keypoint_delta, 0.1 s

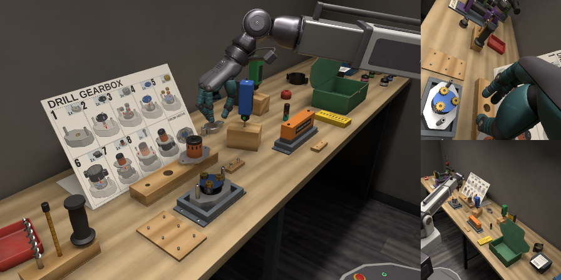R 14 349 776, -1 100 -1, -89 -1 -45, 25, tips 15 28 122, 24 67 123, 6 67 123, -9 31 78, -18 32 71. Base. Camera 575, 0 48 88, 100 1 0

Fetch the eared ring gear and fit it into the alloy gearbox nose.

R501500501495499498503499502t500499500i500500500m500500500r500500500l501501500 B487466500
